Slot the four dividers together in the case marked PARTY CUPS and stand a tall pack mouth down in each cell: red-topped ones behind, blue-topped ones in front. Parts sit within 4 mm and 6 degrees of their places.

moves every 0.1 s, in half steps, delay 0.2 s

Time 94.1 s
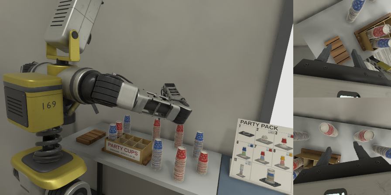C512 R544589510505594535599499490069e538547420 L428588527538591516539500408063e336531509

R576504507507510499500
R550502506504508499500
R524500504
hold
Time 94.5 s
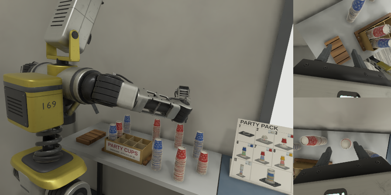C512 R560590512507592539598500482069e537546421 L428588527538591516539500408063e336531509

R500500500
hold
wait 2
R498514501502500499496
R500532503
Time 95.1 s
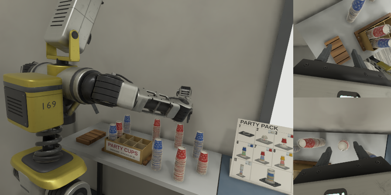C512 R562590512507592539598500481069e537546422 L428588527538591516539500408063e336531509

R500554503500500500496
R498566501
R499564498499500498496
R502554499
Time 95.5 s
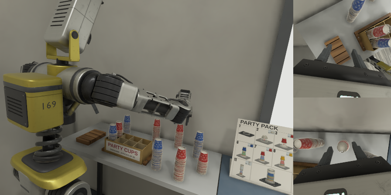C512 R562596512508591540598500481061e536548422 L428588527538591516539500408063e336531509

R500542500500500500496
R500530500
R500516500
hold
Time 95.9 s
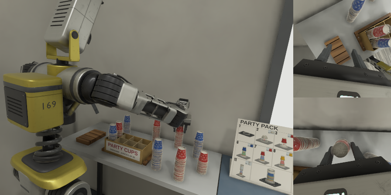C512 R562609512508592539598500481053e533553423 L428588527538591516539500408063e336531509

hold
R500498500500500500496
hold
R500500500500500500496
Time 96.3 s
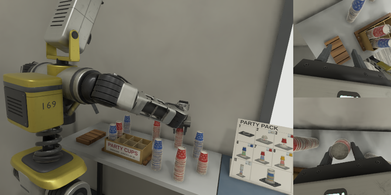C512 R562611512508592539598500481049e533553423 L428588527538591516539500408063e336531509

R500500500
R500500500500500500496
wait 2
R500484500500500500506
R500464500500498500500
